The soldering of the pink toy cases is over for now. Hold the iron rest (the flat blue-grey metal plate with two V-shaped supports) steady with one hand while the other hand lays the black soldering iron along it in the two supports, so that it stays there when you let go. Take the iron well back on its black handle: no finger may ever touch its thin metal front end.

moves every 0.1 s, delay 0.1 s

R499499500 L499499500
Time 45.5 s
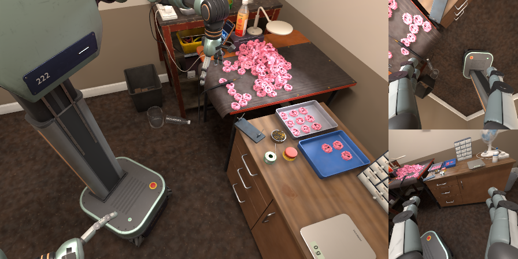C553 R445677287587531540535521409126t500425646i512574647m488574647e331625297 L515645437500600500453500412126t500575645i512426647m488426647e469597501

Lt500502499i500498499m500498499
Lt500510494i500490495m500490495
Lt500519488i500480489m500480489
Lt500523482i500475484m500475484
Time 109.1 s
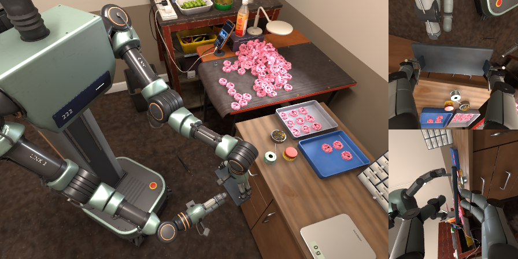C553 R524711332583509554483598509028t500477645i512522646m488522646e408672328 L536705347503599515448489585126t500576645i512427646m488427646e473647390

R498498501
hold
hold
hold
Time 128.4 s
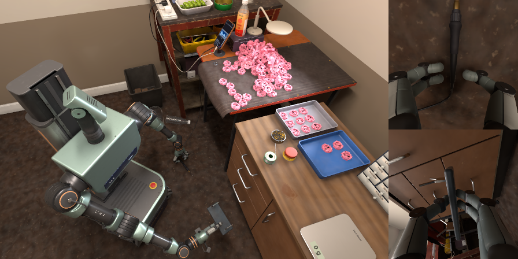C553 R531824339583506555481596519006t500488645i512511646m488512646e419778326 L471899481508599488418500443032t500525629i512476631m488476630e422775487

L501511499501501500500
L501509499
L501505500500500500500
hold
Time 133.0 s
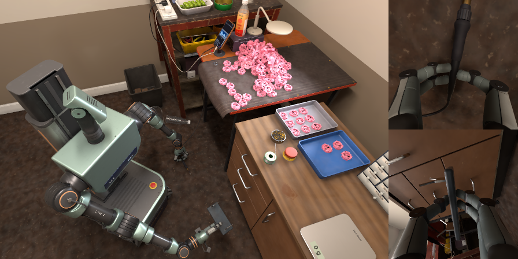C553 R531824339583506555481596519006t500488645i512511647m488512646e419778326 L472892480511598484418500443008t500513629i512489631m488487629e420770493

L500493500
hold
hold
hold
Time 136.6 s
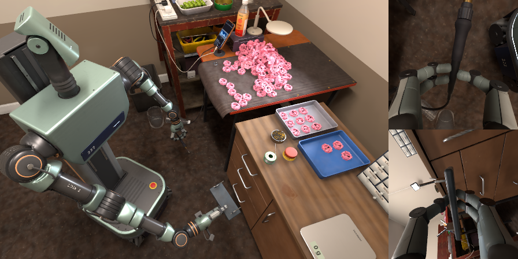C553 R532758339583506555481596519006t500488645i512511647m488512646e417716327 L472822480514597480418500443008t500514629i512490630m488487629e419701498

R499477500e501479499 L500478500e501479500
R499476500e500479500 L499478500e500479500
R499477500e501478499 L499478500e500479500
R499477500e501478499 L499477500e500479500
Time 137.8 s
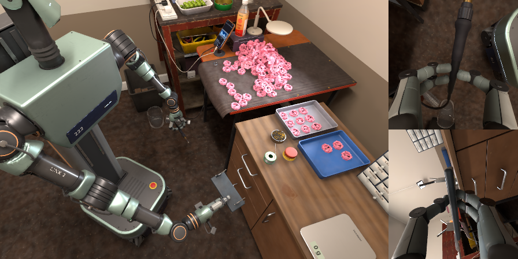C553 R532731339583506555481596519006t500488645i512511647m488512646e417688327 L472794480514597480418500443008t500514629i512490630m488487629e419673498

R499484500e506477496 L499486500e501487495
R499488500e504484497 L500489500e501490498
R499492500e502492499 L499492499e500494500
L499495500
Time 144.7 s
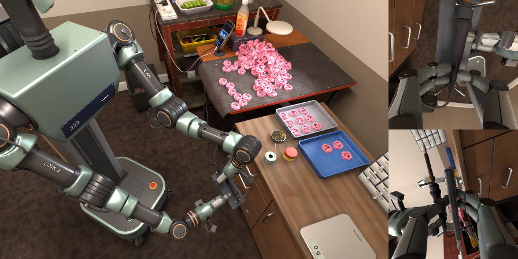C553 R532725339583506555481596519006t500488645i512510647m488512646e418679326 L529715354478597503426485435009t500514631i512489631m488486631e476663397

Rm500478489 Lt500557511i500451513m500446510
Lt500539501i500454500
Lt500520497
Lt500509497m500492498
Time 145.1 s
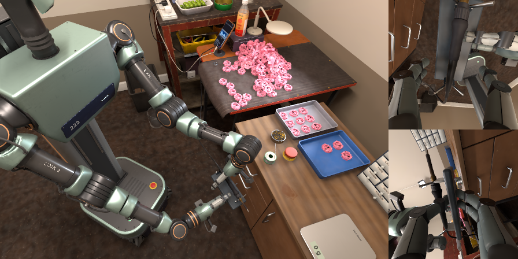C553 R532725339583506555481596519006t500488645i512510647m488512646e418679326 L529715354478597503426485435112t500566648i512440650m488434649e476663397

Lt500505499m500497499
hold
L499499500500501500500t500492500i500507500m500506500
L500500497500503498500t500488500i500512500m500512500
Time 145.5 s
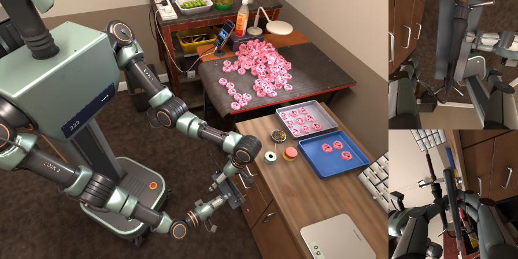C553 R532725339583506555481596519006t500488645i512510647m488512646e418679326 L529715354478597503426485435126t500574646i512426647m488426647e476663397

L501501495501504497500i500512500m500511500
L501501494501505496500t500492499i500511499m500510499
L502501494501505496500t500494499i500511499m500511499
L501501495501505496500t500494500i500510500m500511500
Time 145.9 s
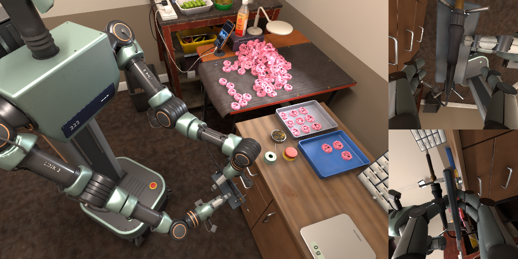C553 R532725339583506555481596519006t500488645i512510647m488512646e418679326 L530716352481598505422488439106t500562646i512440647m488439647e476662395

L501502495500505496500t500494500i500505500m500505500
L501504495500504496500t500493500i500504500m500504500
L501506496501504497500t500500501i500505500m500504500
L500507498t500503500i500502500m500502500
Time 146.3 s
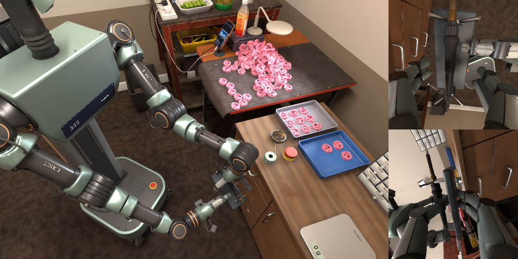C553 R532725339583506555481596519006t500488645i512510647m488512646e418679326 L531718349487599507417493445089t500555646i512448646m488448647e475661393

L499508500t500498499
L499508501t500494499i500503500m500504500
L499506501t500497499i500499500m500499500
Lt500498500m500499500
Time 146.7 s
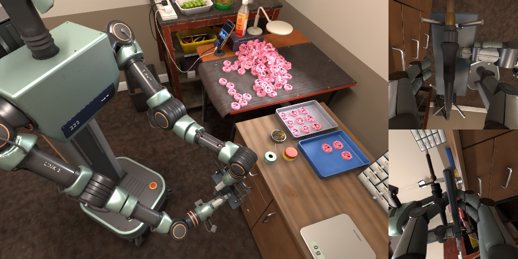C553 R532725339583506555481596519006t500488645i512510647m488512646e418679326 L532722349489599508416495446085t500553645i512451646m488451647e475661393

Lm500498500
hold
hold
hold
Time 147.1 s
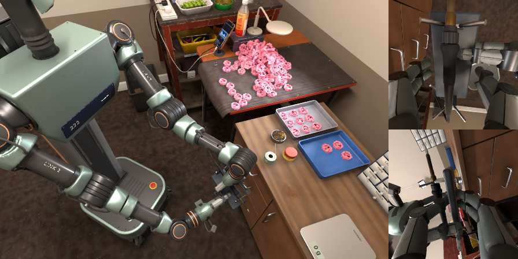C553 R532725339583506555481596519006t500488645i512510647m488512646e418679326 L532722349489599508416495446084t500551645i512450646m488450647e475661393

hold
hold
hold
hold
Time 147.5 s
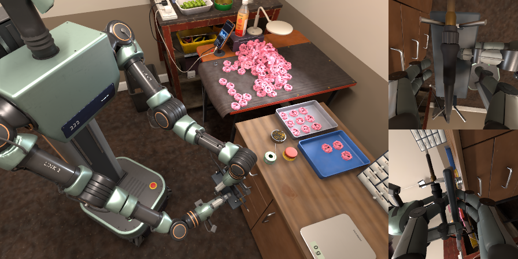C553 R532725339583506555481596519006t500488645i512510647m488512646e418679326 L532722349489599508416495446084t500551645i512450646m488450647e475661393

hold
hold
hold
hold
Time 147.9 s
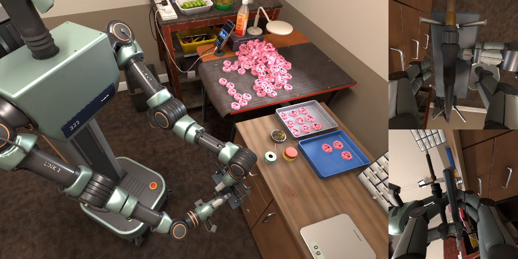C553 R532725339583506555481596519006t500488645i512510647m488512646e418679326 L532722349489599508416495446084t500551645i512450646m488450647e475661393

L499498502499500500500t500496500i500504500m500503500
L499497503t500488500i500512500m500512500
Lt500488500i500512500m500512500
Lt500491500i500512500m500512500
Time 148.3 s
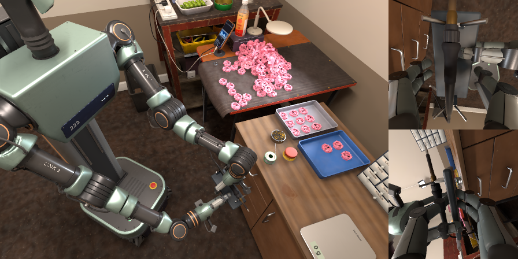C553 R532725339583506555481596519006t500488645i512510647m488512646e418679326 L532722349489599508416494446077t500547645i512454646m488453647e475661394

Lt500506500i500501500m500499500
Lt500496500i500507500m500506500
Lt500485498i500513498m500512498
Lt500477496i500519497m500519497
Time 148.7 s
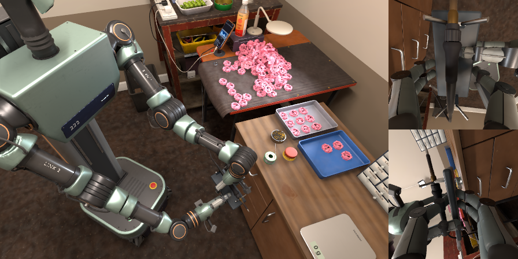C553 R532725339583506555481596519006t500488645i512510647m488512646e418679326 L532722349489599508416494446069t500545646i512459647m488459647e475661394

Lm500517497
Lt500475495i500523496m500522496
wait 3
R499498501t500516493i500488495m500484493
Rt500505498i500496499m500494498
Rt500499500i500501500m500501500
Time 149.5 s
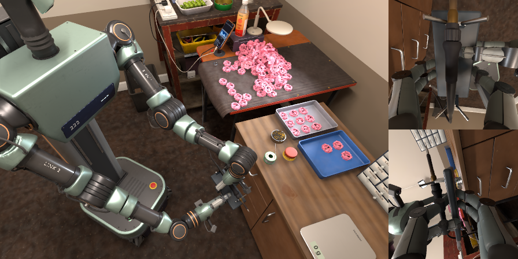C553 R532725339583505555481596519006t500488645i512510647m488512646e418679326 L532722350489599508416494446064t500542645i512461646m488461646e475661394

Rt500498500i500502500m500502500
Rt500497500i500503500m500503500
Rt500496500i500504500m500503500
Rt500494500i500508500m500506500
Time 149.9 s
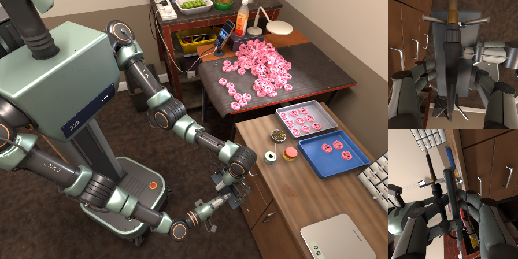C553 R532725339583505555481596519013t500485645i512514647m488516647e418679326 L532722349488599508416494446064t500542645i512461646m488461646e475661394

Rt500495500i500508499m500506500
Ri500505500
Ri500502500m500501500
Rm500499500
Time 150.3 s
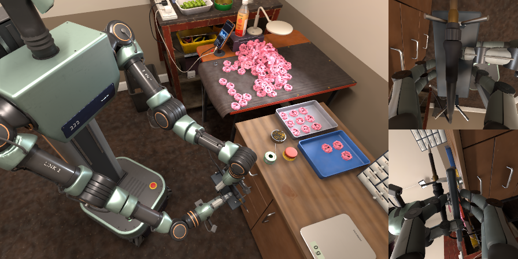C553 R532725339583505555481596519025t500480646i512521647m488522647e418679326 L531722349488599508416494446064t500542645i512461647m488462646e475661394

Ri500499500
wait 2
R496498499 L501497502
R487497493 L511498508
R476497486 L520499516
R465496480 L521498526500499499500
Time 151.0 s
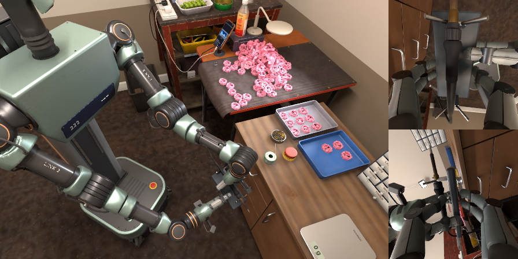C553 R530724338583505555481596519024t500479646i512520647m488520647e416680327 L533723351488599508416494446064t500542645i512461647m488462646e476660394

R458494476 L516498534500497499500
R455491477 L509498538500496498500
R453490477 L505499540500495498500
R453490478 L503499541501495499500
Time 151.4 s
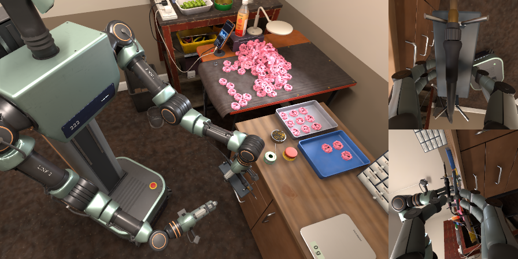C553 R513723328583506555481596519024t500479646i512520647m488520647e398689327 L541723364490599507418496443064t500542645i512461647m488462646e479664402

R454490478500499499500 L503498541501495499500
R453490478 L504498542501495499500
R455490479 L504499540501495499500
R461491482 L504499541501495498500
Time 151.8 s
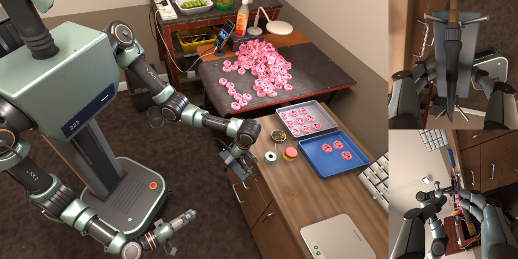C553 R493719318583506556481596518024t500479646i512520647m488520647e378692323 L543723382491599508422497437064t500542645i512461647m488462646e477672414

R470493486 L503499540501495498500
R484496493 L503498537501495499500
R495498498 L503498532501496500500
R499499500 L502498519
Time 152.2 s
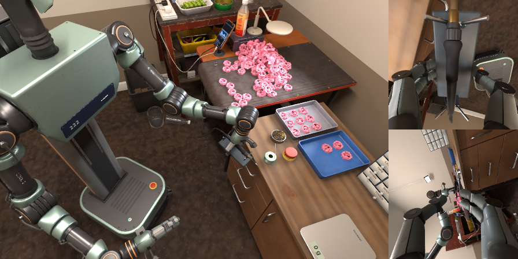C553 R481716312583506556481596519024t500479646i512520647m488520647e366691318 L544724399492599508427500432064t500542645i512461647m488462646e477676427

L500498507
L499497500500500499500
hold
hold
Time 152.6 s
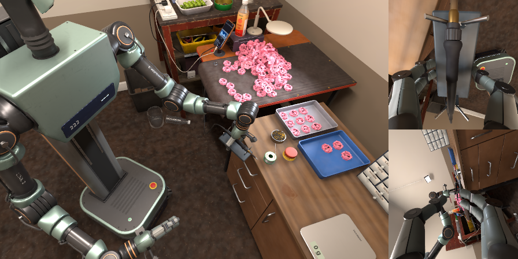C553 R481716312583505556481596519024t500479646i512520647m488520647e366691318 L545724404492599509428500430064t500542645i512461647m488462646e477676430

hold
hold
hold
R500500500 L499496499
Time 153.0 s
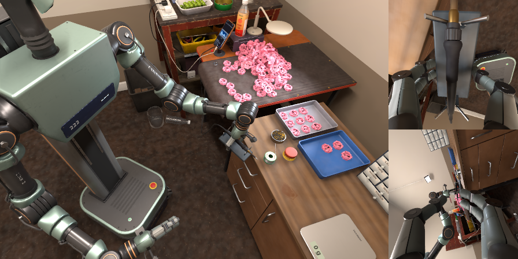C553 R481716312583505556481596519024t500479646i512520647m488520647e366691318 L545724404492599509428501430064t500542645i512461647m488462646e477676430

hold
hold
hold
L506502506498497499500
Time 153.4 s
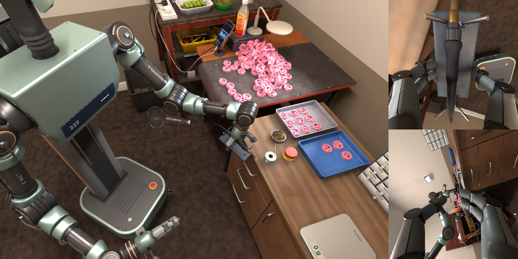C553 R481716312583505556481596519024t500479646i512520647m488520647e366691318 L545724403492599509428501430064t500542645i512461647m488462646e477676430

L513506512497494497500
L517509517497493496500
L517509517497493496500
L518508517497494496500
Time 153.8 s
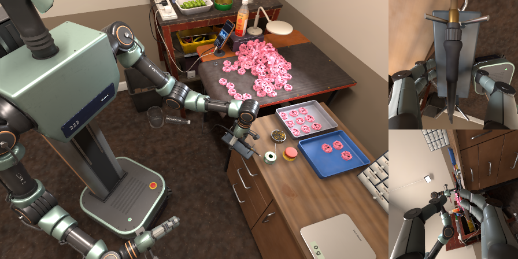C553 R481716312583505556481596519024t500479646i512520647m488520647e366691318 L550727407495600505433501425064t500543645i512461647m488462646e479675434

L519506516497496497500
L520504516498498498500
L521502516498500498500
L520500516498501497500
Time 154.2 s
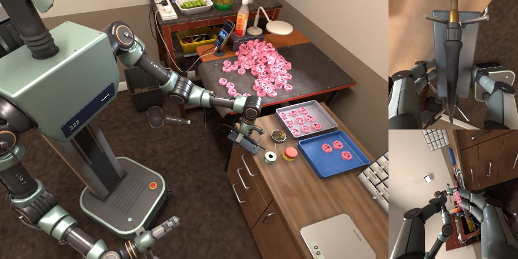C553 R481716312583505556481596519024t500479646i512520647m488520647e366691318 L558731415499600501438500421064t500543645i512461647m488462646e483672438

L519500517499502497500
L514501515499502498500
L509501513499502498500
L504502509499502498500
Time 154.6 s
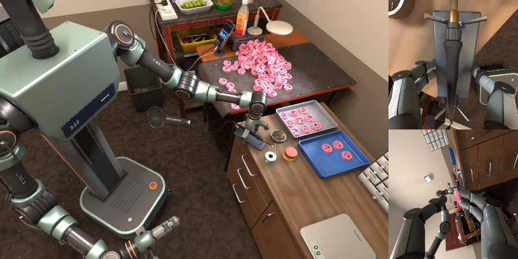C553 R481716312583505556481596519024t500479646i512520647m488520647e366691318 L567733422501600499437500423064t500543645i512461647m488462646e488667440

L501504505
L499502503499501499500
L499499501
hold
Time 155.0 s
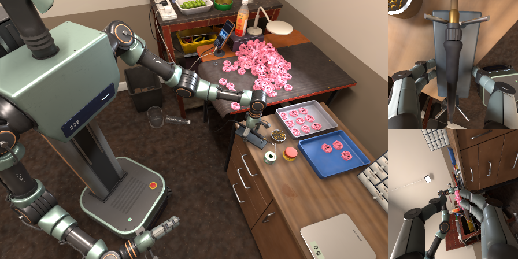C553 R481716312583505556481596519024t500479646i512520647m488520647e366691318 L568735424504600497435500424064t500543645i512462647m488462646e488666442

L499499500
hold
Lt500484498i500513498m500512499
L499497500t500497500i500502500m500502500
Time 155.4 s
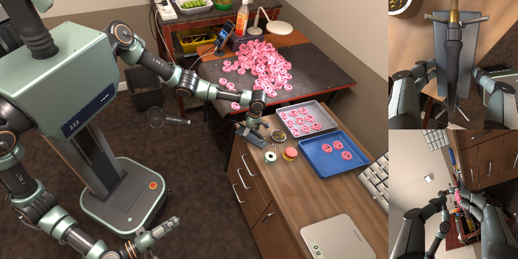C553 R481716312583505556481596519024t500479646i512520647m488520647e366691318 L568735424504600498435501424064t500543645i512462647m488462646e488666442

Lt500501500i500499500m500499500
Lt500502500i500497500m500497500
Lt500503500i500496500m500496500
L499497500t500505500i500492500m500492500
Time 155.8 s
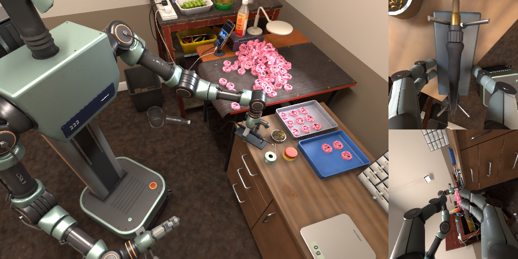C553 R481716312583505556481596519024t500479646i512520647m488520647e366691318 L568734424503600497435500424069t500546645i512460647m488460646e488666442

Lt500509500i500490500m500489500
Lt500506500m500491500
Lt500502500m500495500
hold
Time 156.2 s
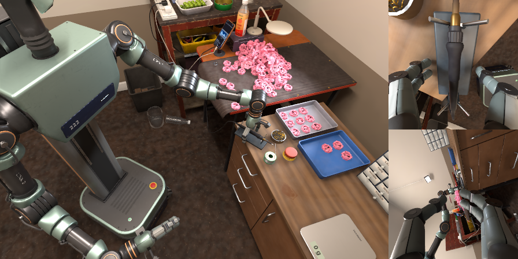C553 R481716312583505556481596519024t500479646i512520647m488520647e366691318 L568734424503600497435500424086t500553646i512450647m488450647e488666442

hold
L499500500
hold
L499499500
hold
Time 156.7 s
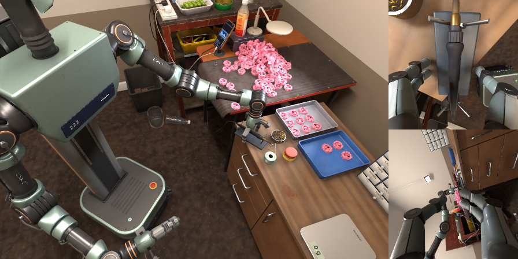C553 R481716312583505556481596519024t500479646i512520647m488520647e366691318 L568734424503600497435500424086t500552645i512449647m488449647e488666442

hold
L499492501
L499484500
L499475500
L498467499
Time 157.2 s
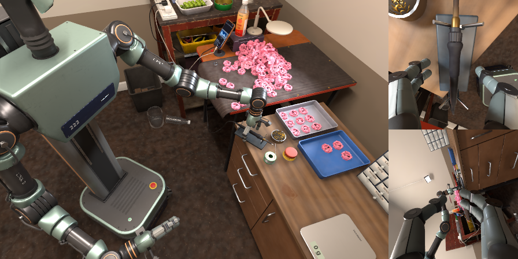C553 R481716312583505556481596519024t500479646i512520647m488520647e366691318 L568730424504600497435500424086t500552645i512449647m488449647e488666443

L495459496500500498500
L491457491499499495500
L485463481497499491500
L478473471496499487500
